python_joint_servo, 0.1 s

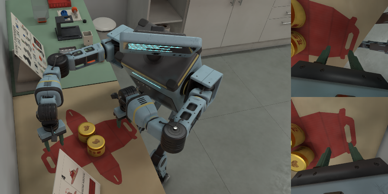R joints 120 26 -88 72 90 -87 -26, 627 -159 77, 2 7 -100, 95 -31 -1, 54. L joints 124 14 -93 125 91 -82 3, 313 -9 77, -4 -7 -100, -95 31 1, 54. Torso joints 340. Base. Camera 1146 598 1249, -62 -38 -69, -59 80 10
right.servo_j([2.088, 0.461, -1.532, 1.259, 1.572, -1.517, -0.461])
right.gripper.move(0.054)
left.servo_j([2.164, 0.239, -1.628, 2.189, 1.583, -1.428, 0.060])
left.gripper.move(0.054)
torso.move(0.340)
base.move(0.000, 0.000, 0.000)

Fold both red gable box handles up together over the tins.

right.servo_j([2.060, 0.343, -1.558, 1.001, 1.533, -1.507, -0.599])
right.gripper.move(0.030)
left.servo_j([2.149, 0.180, -1.703, 2.269, 1.519, -1.426, 0.193])
left.gripper.move(0.030)
